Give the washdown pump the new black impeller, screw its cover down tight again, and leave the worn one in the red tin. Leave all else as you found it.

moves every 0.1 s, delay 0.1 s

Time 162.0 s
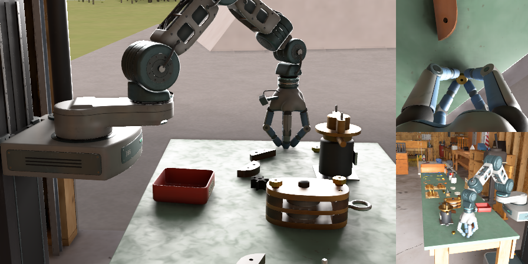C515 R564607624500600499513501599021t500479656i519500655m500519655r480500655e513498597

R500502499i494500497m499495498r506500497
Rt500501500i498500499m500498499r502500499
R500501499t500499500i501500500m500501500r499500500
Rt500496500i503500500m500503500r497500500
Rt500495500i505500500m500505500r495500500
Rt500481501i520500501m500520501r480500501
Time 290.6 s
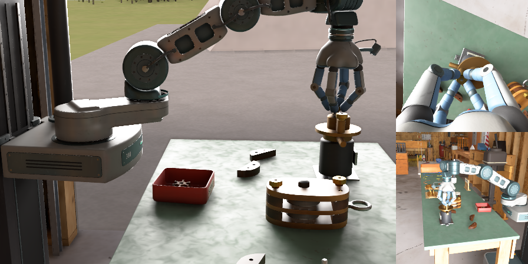C515 R586570576500600500432500427017t500482655i518500655m500518656r482500656e526513590

R500499500500558500500
R500499500500557500500e499500500
R500499500500557500500
R500499500500551500500e497500502
R500499500500541500500
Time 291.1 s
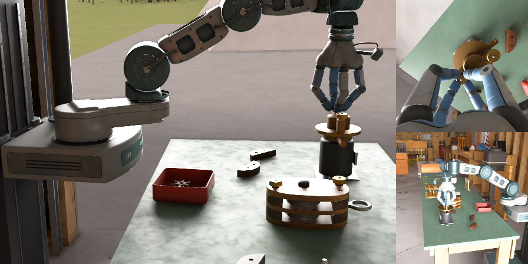C515 R586570576499600501402499520017t500482655i518500655m500518656r482500656e526513590

R500499500499526499500
R500499500500512499500
hold
hold
Rt500520488i468500478m500467477r532500477
Rt500505498i492500496m500491496r508500496
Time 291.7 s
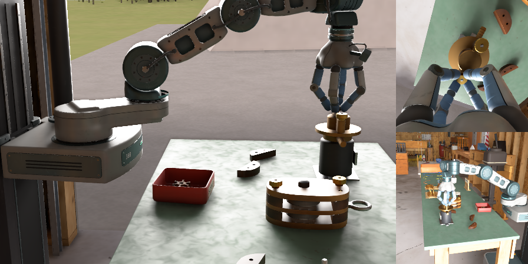C515 R586569576500600500409500541018t500482655i518500655m500519656r481500656e526513590

Rt500498500i502500500m500502500r498500500
Rt500497500i504500500m500503500r497500500
Rt500493500i507500500m500507500r493500500
Rt500478501i522500501m500522500r478500500
Rt500468501i532500501m500534500r468500501
Rt500464501i537500501m500537501r463500501
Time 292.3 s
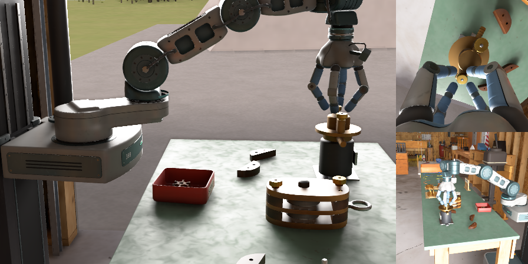C515 R586569576500600500409500542060t500460657i538500657m500539657r462500657e526513590

hold
Ri515500500
Rt500496500
hold
hold
R500499499
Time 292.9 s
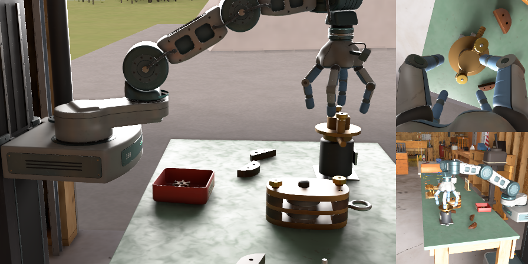C515 R586569576500600500409500542109t500436657i564500657m500564657r436500657e526513590

hold
R500499500
R500495500
R500482500
R496469499500495500500
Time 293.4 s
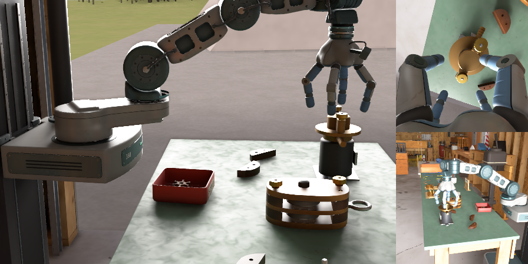C515 R586566576500600500409500542109t500436657i564500657m500564657r436500657e524510589

R484459499500480500500
R470457499500465500500
R457464499500459500500
R452474499500460500500
R457483500500467501500
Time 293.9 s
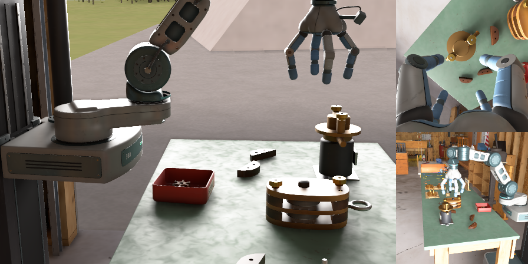C515 R569547575501600500401501486109t500436657i564500657m500564657r436500657e506491588

R467490499500476501500
R483496498500487501500
R495501499
hold
hold
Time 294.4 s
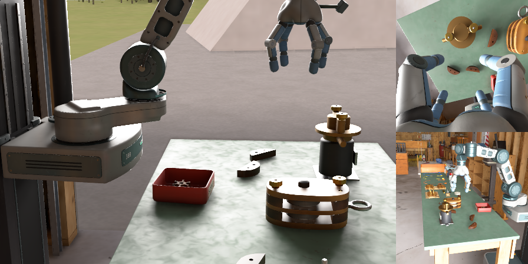C515 R561544575500600500407501464109t500436657i564500657m500564657r436500657e498488591

hold
hold
R500500500
hold
hold
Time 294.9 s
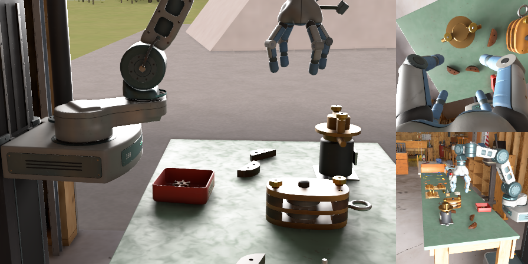C515 R561544575500600500407500464109t500436657i564500657m500564657r436500657e498488591

hold
hold
hold
hold
hold
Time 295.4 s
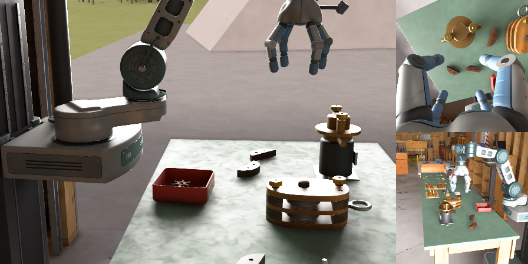C515 R561544575500600500407500464109t500436657i564500657m500564657r436500657e498488591

done
